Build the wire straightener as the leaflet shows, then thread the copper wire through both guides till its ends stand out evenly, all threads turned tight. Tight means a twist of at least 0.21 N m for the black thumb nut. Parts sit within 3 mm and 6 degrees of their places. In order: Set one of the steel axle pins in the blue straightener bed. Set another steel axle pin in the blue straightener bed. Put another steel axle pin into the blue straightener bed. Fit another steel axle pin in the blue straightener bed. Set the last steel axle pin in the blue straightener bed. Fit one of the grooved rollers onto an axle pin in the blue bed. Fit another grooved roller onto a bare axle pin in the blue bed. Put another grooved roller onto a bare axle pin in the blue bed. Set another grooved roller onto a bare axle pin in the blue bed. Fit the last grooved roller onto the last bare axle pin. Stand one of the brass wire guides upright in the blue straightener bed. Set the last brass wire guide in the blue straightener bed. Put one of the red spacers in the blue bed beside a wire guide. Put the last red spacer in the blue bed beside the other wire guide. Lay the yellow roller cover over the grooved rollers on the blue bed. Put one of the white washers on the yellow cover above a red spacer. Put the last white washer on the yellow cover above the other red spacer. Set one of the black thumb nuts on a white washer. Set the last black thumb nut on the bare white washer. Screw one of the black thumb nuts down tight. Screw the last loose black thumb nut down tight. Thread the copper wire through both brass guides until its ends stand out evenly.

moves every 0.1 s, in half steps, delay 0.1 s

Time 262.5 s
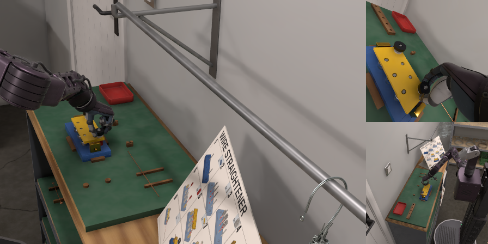C528 R449689584499600500581501559021t510522604i520556605m505556605r492535548l482534543e426621509

R499498504498594499500t508508498i499495498e546514569
R499498504500560500500m500497499r500501499
hold
Rt506512498m500495499
Rt503515496i499494499m500493498
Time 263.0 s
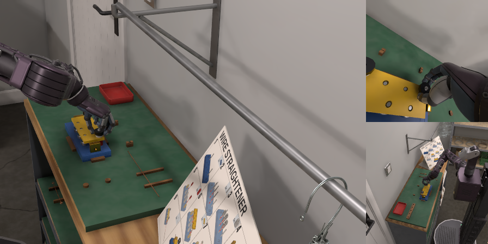C528 R449689584499600500600501509022t515521604i520555605m505557605r492536547l482535543e432623518

Rt502518495i498492498m500491497
hold
Rt501517495
R500498500t501515496i499494498m499493497
Rt501514496
Rt501513497i499495499m500494498
Rt500512497m500495498
Ri499496499
Rt500511497
Rt500505499i500498499m500498499
R500498500498498499500t501500500i500501500m501500500
R500498500498494499500t500498500i500502500m500502500
R500498500500494500500t500496500i500505500m500504500
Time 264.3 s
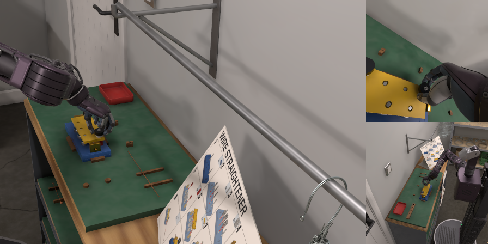C528 R449689584500600500600500510024t515520605i520556605m505557605r492536547l482535543e432622518

R500500500500496500500m500505500
R499500502
hold
Ri500501500r500500501l500500501
Rt499500500i500501500r500499505l501498502
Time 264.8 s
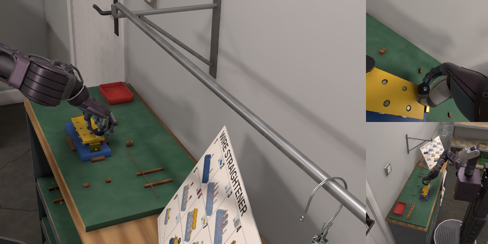C528 R449689584500600499599500512032t514517605i520560605m506562605r492536547l482535543e432622517

Rr500499504l500498504
Ri500501500l500499503
Rt499500500r500498503l500500502
R497500503r500498503l500501503
hold
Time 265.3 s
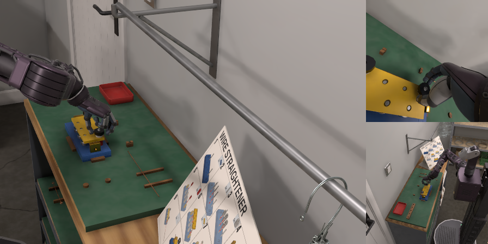C528 R449689584500600500599500512033t513516605i520562605m506562605r492533553l482533547e432622517

Rr500501503l500499503
hold
hold
R497498500500466500500e485484471
R494496500502432501500
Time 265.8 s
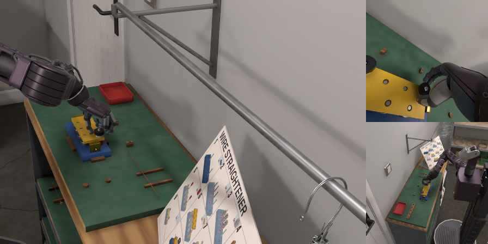C528 R449689584500600499598501519033t513516605i520562605m506562605r492534556l482533550e432622516

R494496498503412500500
R496498499503416500500t500505500i500495500m500495500
R499498502501446498500i500491500
Rt500505500i500496500m500495500
R499498502500498500500t500505500i500501500m500501500
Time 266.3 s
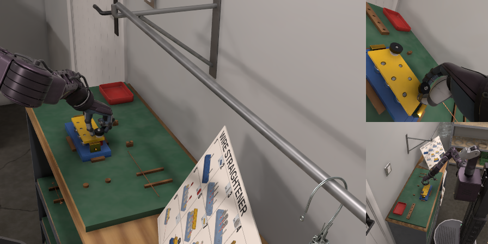C528 R448689584500600500575500567025t513520605i520557605m506559605r492534556l482533550e425618507

R497498500500504500500t500506499i499497499m500497499
Rt501517495i499490498m499491497r500500498l501501498
R499500502500506500500t501518494i499488497m499489496
R500500500500524500500t502520493i498488497m499488496r500500497
R500500500500546500500t502522492m500488495l500500498e517504520
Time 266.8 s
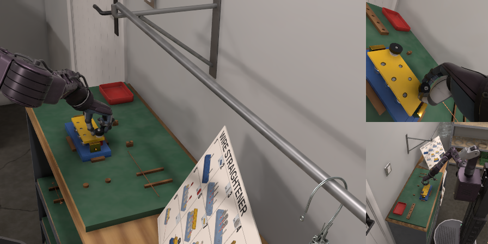C528 R448689584500600501582500558021t512523604i520556605m505558605r492534553l483533548e426618507

R500500500500558500500t504525491i498487496m500486495r500500498
R501498498500560500500t506528489i498486495m500484494r499500498l500500498
R501498498500560500500t508531486i497484494m499483493r499500498l500500498
R501500498498556499500t509531486m499485493r500500498
R500498500498536499500t511530486r500500498l500501498
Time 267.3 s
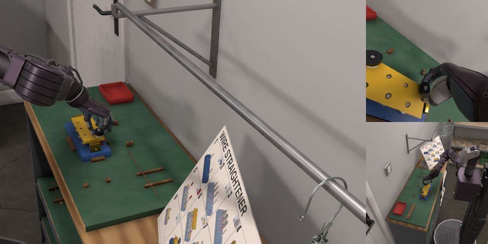C528 R448689584500600501599500516019t507524604i521555605m505556605r492534551l482533545e431622516

Rt513530487r500501498
R498498499500504500500
Rt514528488i497486495m499487494r500501498l500501498
Rt515527488
Rt508515496i498493498m499493498r500500499l500500499
